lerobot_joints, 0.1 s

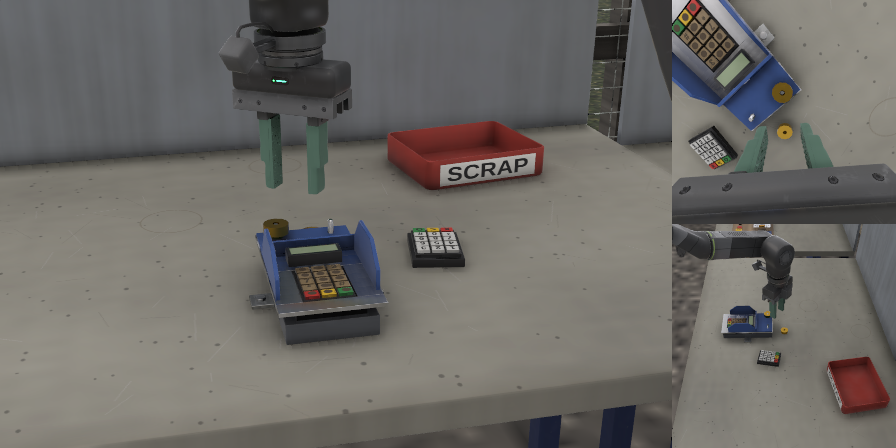R joints -10 42 65 0 74 71, 644 37 87, 0 0 -100, 88 48 0, 38. Torso joints 384. Base. Camera -78 519 390, 74 -55 -38, -60 -80 -1
{"j1.pos": -10.1, "j2.pos": 41.5, "j3.pos": 64.6, "j4.pos": -0.1, "j5.pos": 73.8, "j6.pos": 71.5, "grip.pos": 34, "t1.pos": 383.8, "forward.pos": 0.0, "left.pos": 0.0, "turn_left.pos": 0.0}

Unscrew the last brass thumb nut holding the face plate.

{"j1.pos": -11.2, "j2.pos": 40.9, "j3.pos": 65.6, "j4.pos": -0.1, "j5.pos": 73.5, "j6.pos": 100.6, "grip.pos": 34, "t1.pos": 383.9, "forward.pos": 0.0, "left.pos": 0.0, "turn_left.pos": 0.0}
